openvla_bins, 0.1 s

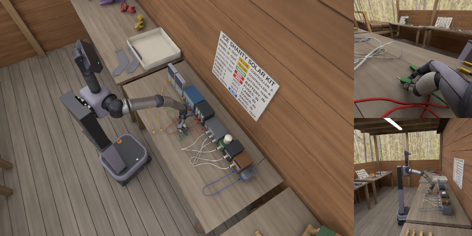R 66 122 1703, 46 82 36, -74 57 -35, 3, tips 13 27 104, 14 48 105, 5 36 58, -8 34 52. Base. Camera 2340, 1 -52 -86

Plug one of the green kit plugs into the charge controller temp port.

125 111 125 128 117 110 0 128 128 128 128 128 128 128 128 128 128 128 127 128 128 128
